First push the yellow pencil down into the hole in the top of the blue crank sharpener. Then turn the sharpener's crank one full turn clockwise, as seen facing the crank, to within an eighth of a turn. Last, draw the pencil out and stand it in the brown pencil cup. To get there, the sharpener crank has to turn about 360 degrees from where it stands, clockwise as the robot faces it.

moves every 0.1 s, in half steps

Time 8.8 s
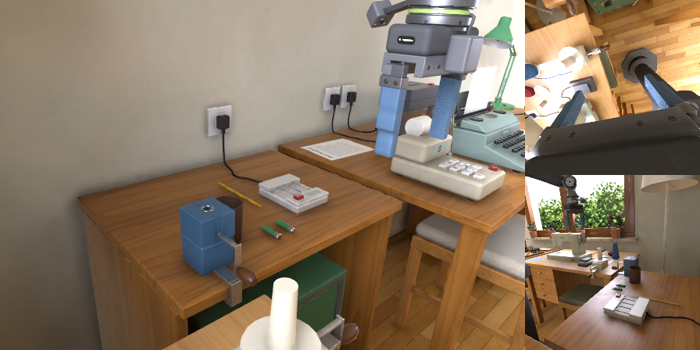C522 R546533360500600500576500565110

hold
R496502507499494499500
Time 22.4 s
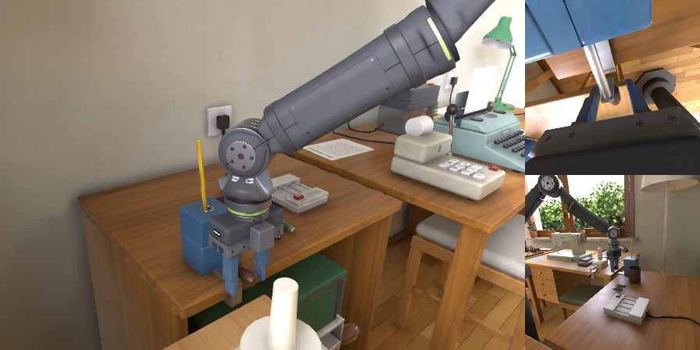C522 R497602380500600500575500566048

R500502500500500500500
hold
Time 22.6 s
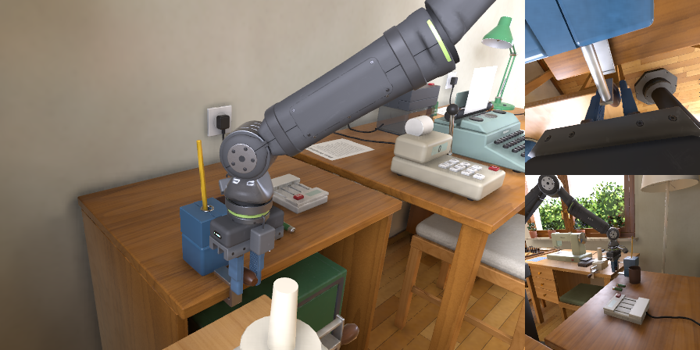C522 R497602380500600500576500566023

hold
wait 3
R496500496
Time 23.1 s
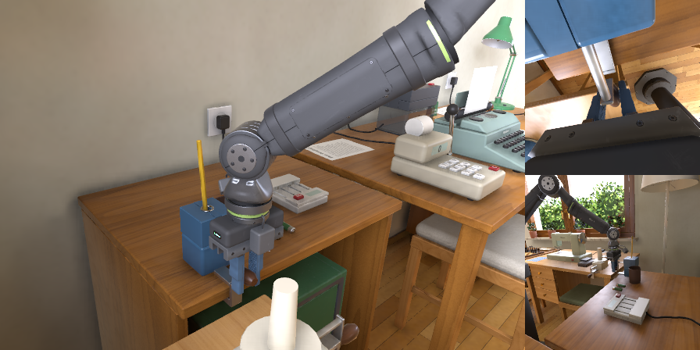C522 R497602380500600500576500566024

R489498491
R479492481
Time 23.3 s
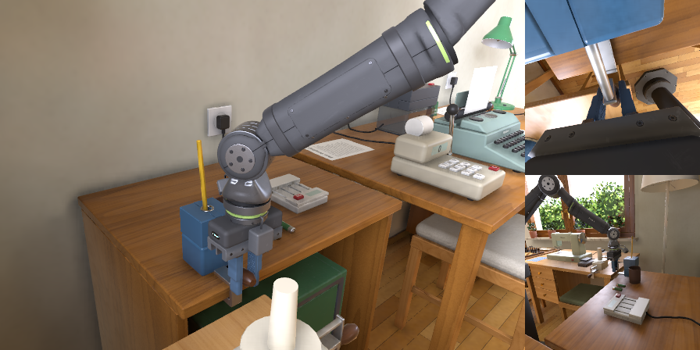C522 R496602380500600500575500566024

R473486476
R472474474
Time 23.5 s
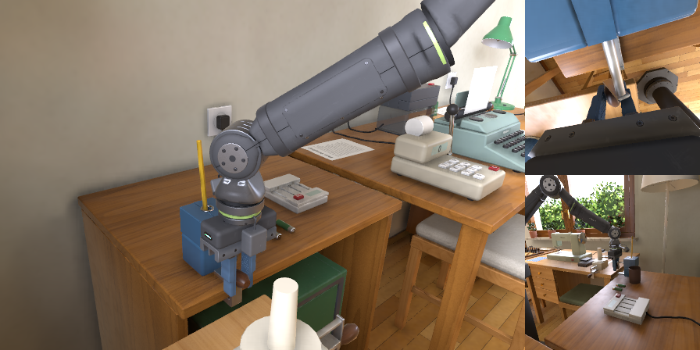C522 R494601377500600500575500566024

R473464476
R482458481
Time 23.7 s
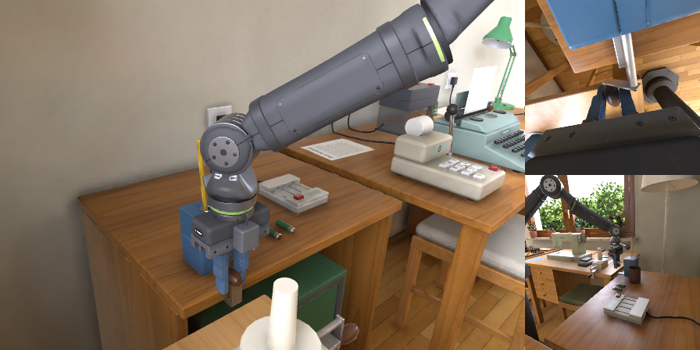C522 R491597375500600500575500566024

R489452489
R500454500
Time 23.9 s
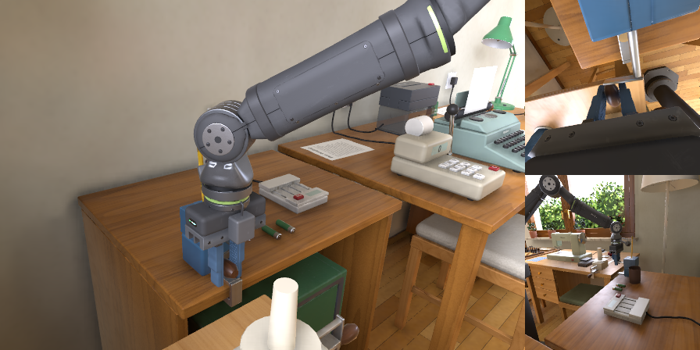C522 R490592374500600500575500566024

R507454507
R517458514
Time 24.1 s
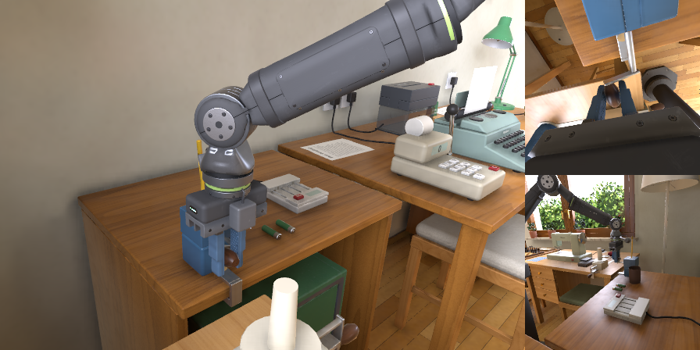C522 R490588375500600500575500566024

R525462523
R534472531
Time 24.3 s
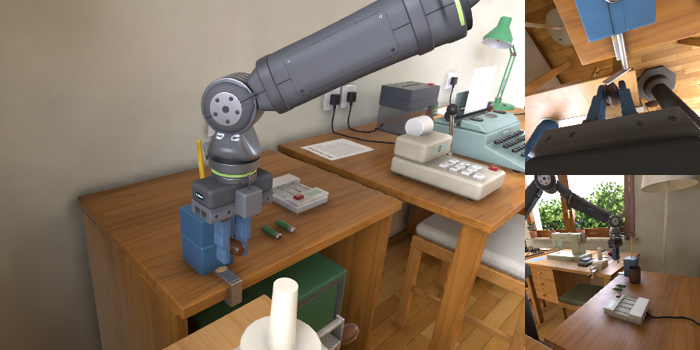C522 R493584376499600500575501566024

R539488537
R542502537
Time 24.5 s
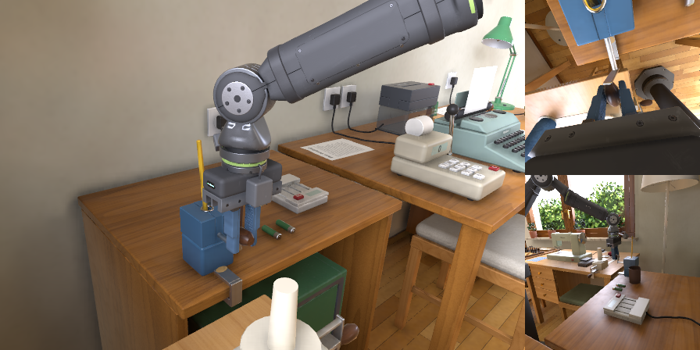C522 R496582380499600500575501566023

R541512536
R537524531
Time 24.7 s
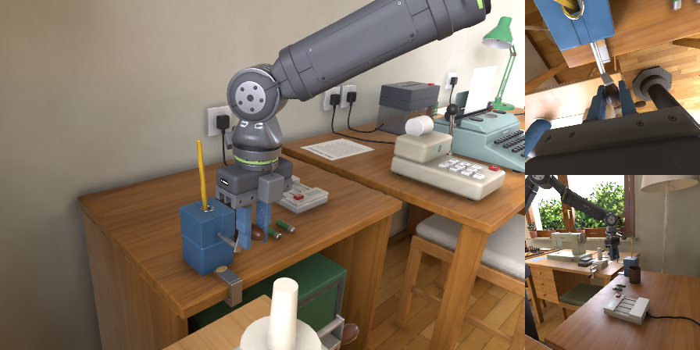C522 R500583383500600500575500566024

R529532527
R522542520
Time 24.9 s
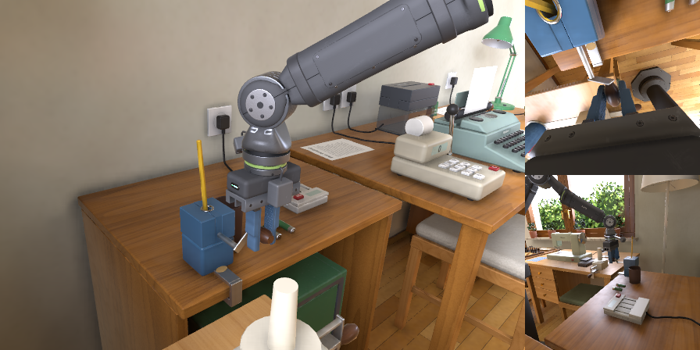C522 R504586386500600500575500566024

R515544513
R504546504
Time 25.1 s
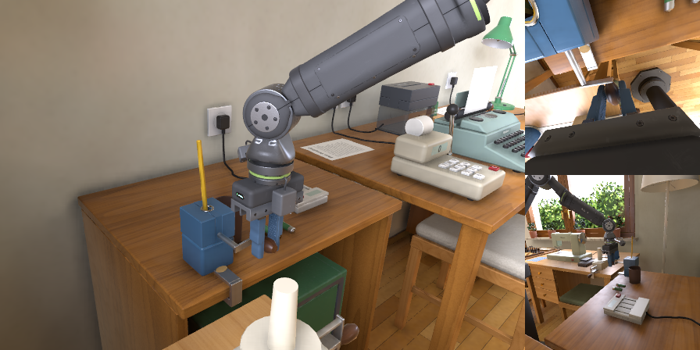C522 R505591387499600500576501566024

R497546497
R490546490
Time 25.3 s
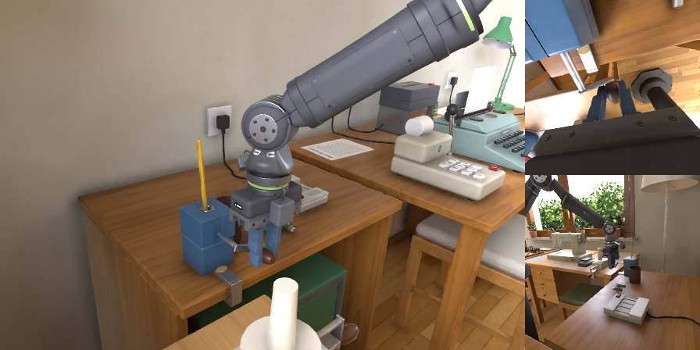C522 R504595387499600500576501565024

R483544483
R478534477
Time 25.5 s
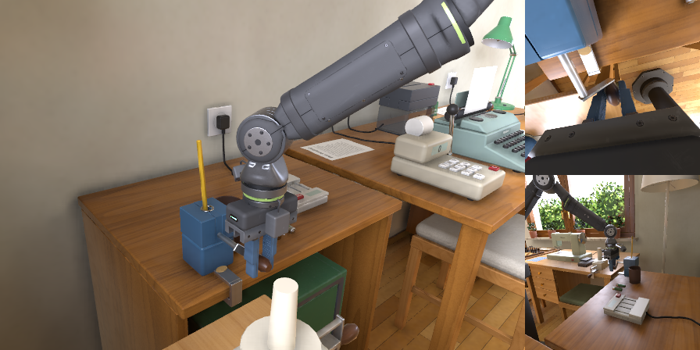C522 R502599385500600500576500565024

R472524474
R475512477
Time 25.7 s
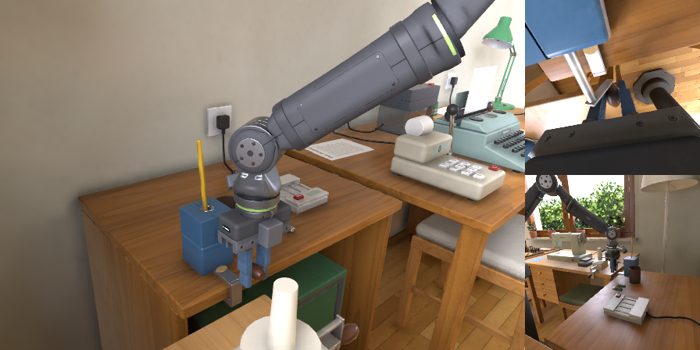C522 R500602383500600500576500566024

R483504483
hold
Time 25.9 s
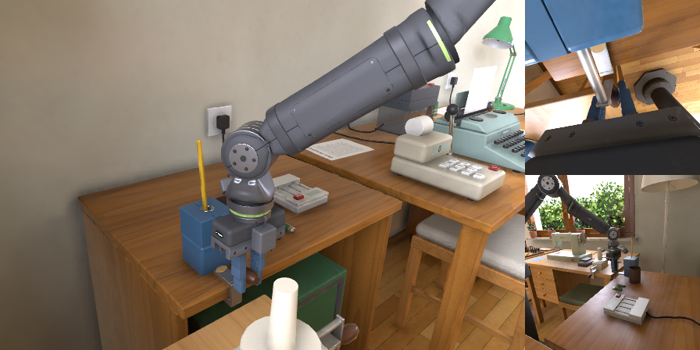C522 R498602381500600500575500566024

hold
R499498499
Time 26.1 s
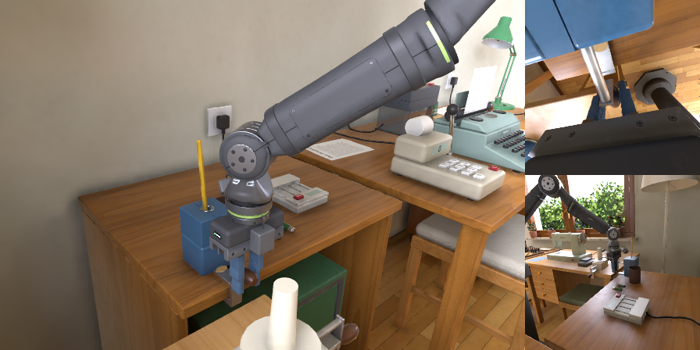C522 R497602381500600500575500566024

hold
R499498499500500500520
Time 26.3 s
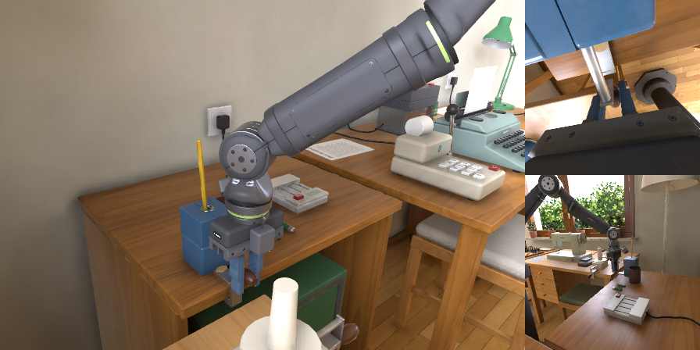C522 R497602381500600500575500566024

hold
hold
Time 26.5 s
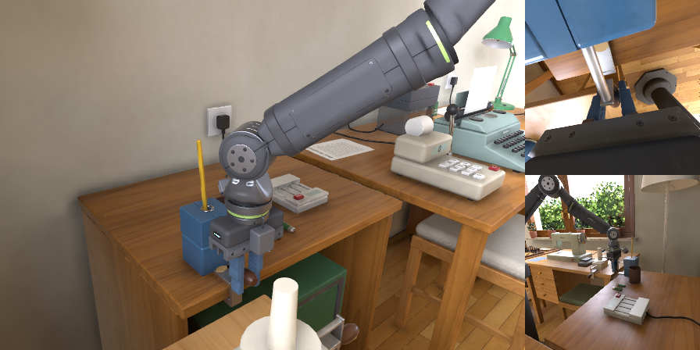C522 R497602381500600500575500566024

hold
hold
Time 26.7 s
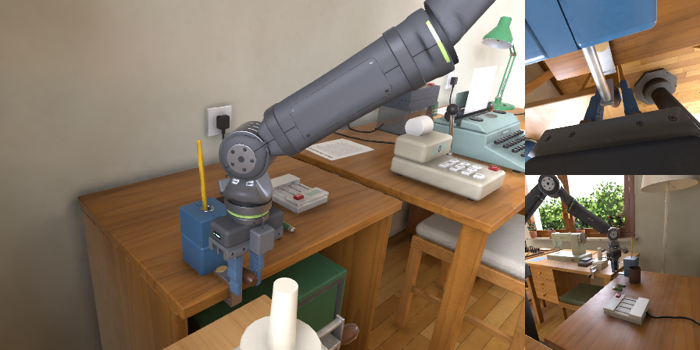C522 R497602380500600500575500566040

hold
R500498500
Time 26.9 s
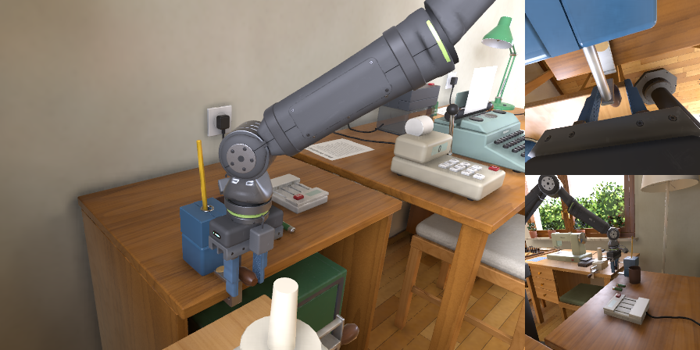C522 R497602380500600500575500566044

R500484500
R500466500500500500506
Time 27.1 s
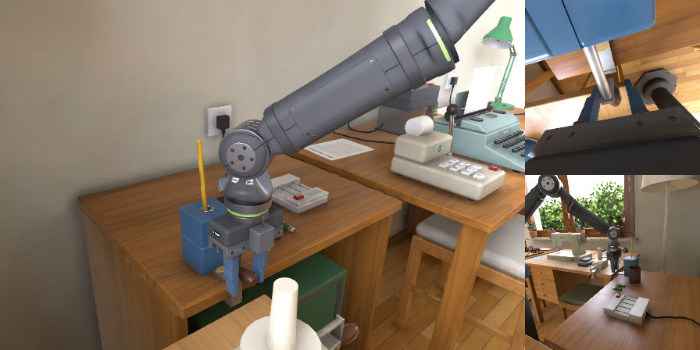C522 R497601380500600500575500566044

R500436500
R499412501501500501503
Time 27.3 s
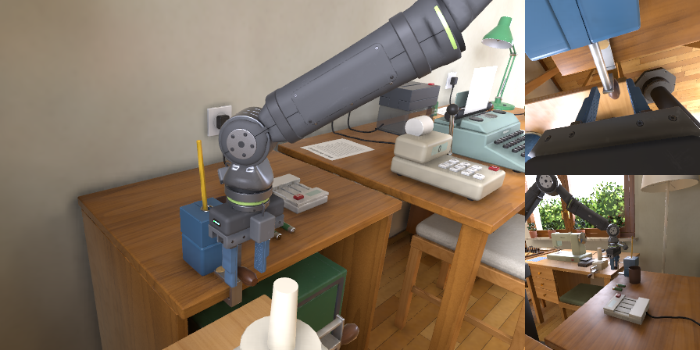C522 R497595380500600500575500566050

R496392507506500506500
R491384511508500509503
